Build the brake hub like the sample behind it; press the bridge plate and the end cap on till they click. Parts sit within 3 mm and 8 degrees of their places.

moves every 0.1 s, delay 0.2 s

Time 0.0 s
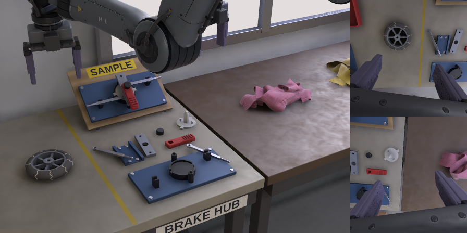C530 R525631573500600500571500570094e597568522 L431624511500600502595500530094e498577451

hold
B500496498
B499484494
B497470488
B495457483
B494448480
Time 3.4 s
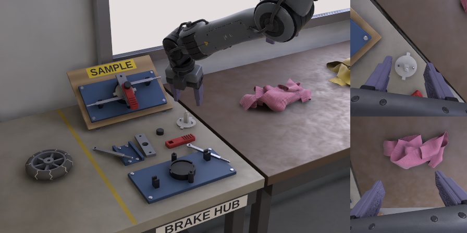C530 R581631594500600500579500561094e646568535 L511671567513594531591500459060e556576488

hold
hold
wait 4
L499506499500500500470
L498513498
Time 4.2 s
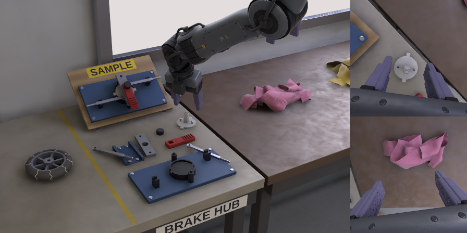C530 R581631594500600500579500561094e646568535 L511673567514594531591500458060e553575490

L498516497
L498516497
L499513498
L499508499
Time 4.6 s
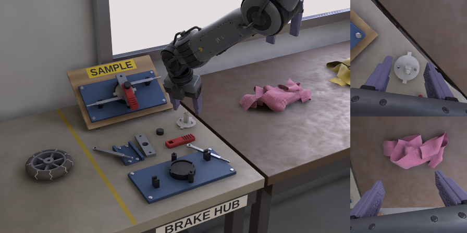C530 R581631594500600500579500561094e646568535 L510678566514594531591500458056e548573491

L500504499
hold
hold
L500500500500500500470
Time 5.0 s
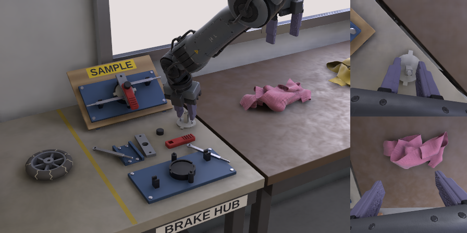C530 R581631594500600500579500561094e646568535 L510682565514594531591500458030e543570493

hold
hold
hold
hold
hold
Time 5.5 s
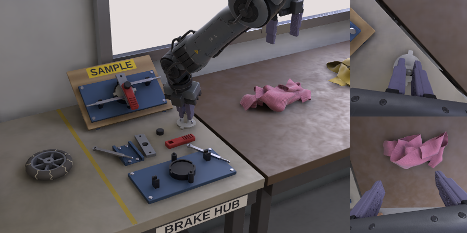C530 R581631594500600500579500561094e646568535 L510682565514594531591500458011e543570493

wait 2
L500490497500504500500
L501481492500510500500
L502482487500517500500
L501486485500523500500
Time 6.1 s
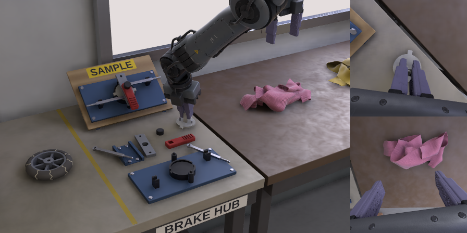C530 R581631594500600500579500561094e646568535 L510680565515594530590500456010e545572492

L500489484500526500500
L501492484500528500500e485499493
L501494483500528499500
L500494483500527499500
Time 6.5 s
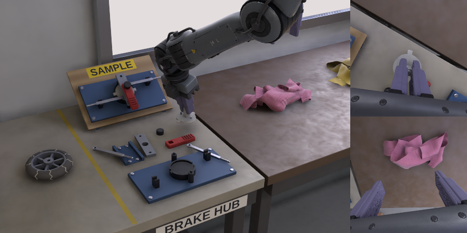C530 R581631594500600500579500561094e646568535 L511673559523594524571501429010e548576486

L500494483500527500500
L501495483500527500500
L500496482500527500500
L499496482500527500500
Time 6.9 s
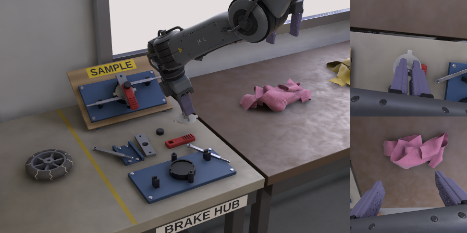C530 R581631594500600500579500561094e646568535 L511670551531594512535501406010e542575484

L499496483499527499500
L499496483499527500500
L499496483500528500500
L499497481500528500500
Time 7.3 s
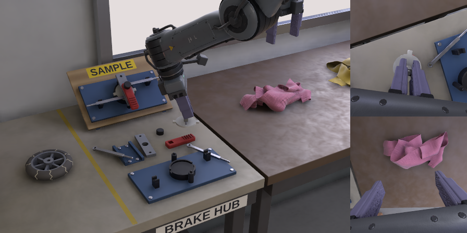C530 R581631594500600500579500561094e646568535 L511669543534594498494500400010e537573483

L498497482500527500500
L498497483500527500500
L498498483500527499500
L498498482499527500500
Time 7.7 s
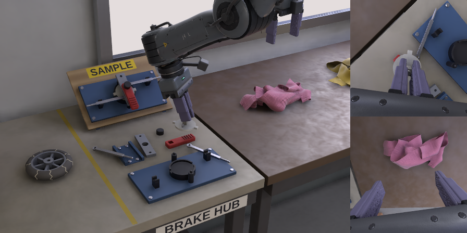C530 R581631594500600500579500561094e646568535 L510667535529594484453500412010e534573482

L498498482499527500500
L498498482500527500500
L496498483500527500500
L497499483500527500500e495501491
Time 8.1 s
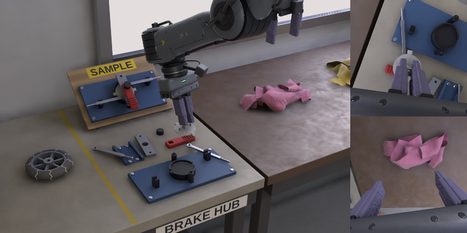C530 R581631594500600500579500561094e646568535 L509666528521594473421500439010e533574479

L497499484500527500500e494501489
L497499484499527500500e497503486
L497500484499527499500e501506482
L497500484500527499500e502507478
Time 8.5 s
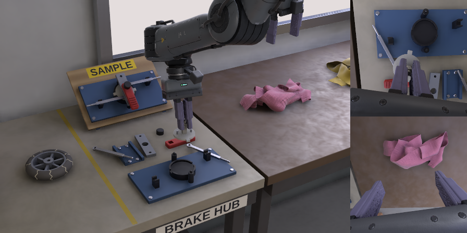C530 R581631594500600500579500561094e646568535 L508665520507594467403500477010e531575473

L497500484500527500500e502506474
L496500484500527501500e497503473
L497501485500527500500
L496501485500527500500
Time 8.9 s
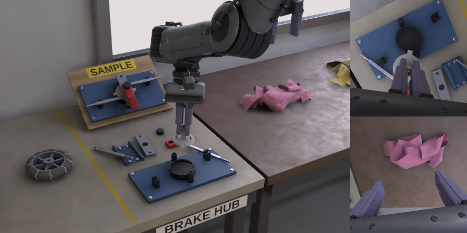C530 R581631594500600500579500561094e646568535 L506665513494594467402500519010e532578464

L496501486500527500500
L497502486500527500500
L497503487500526500500
L498505487500525499500
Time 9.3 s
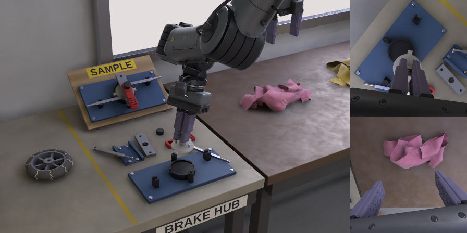C530 R581631594500600500579500561094e646568535 L505666507480594472418500558010e525576452

L499509487500521499500
L499513488500516500500
L499513492500509500500
L499510498501503500500
